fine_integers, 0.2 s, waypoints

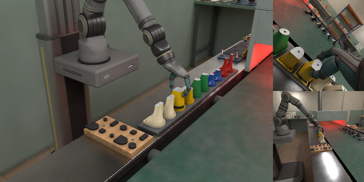R 525 -33 837, 0 0 -100, 100 -1 0, 33, tips 13 15 105, 21 61 106, 5 61 106. Base. Camera 966 -828 1277, -56 70 -44, 78 62 0
52487,-3325,83717,-22261,-22141,-4,3281,1253,1525,10472,2065,6063,10564,526,6069,10561,0,0,0

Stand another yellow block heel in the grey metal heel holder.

52505,-3383,82485,-22175,-22063,-28,1836,1404,2993,10227,1887,5402,10426,512,5276,10340,-9,-6,0
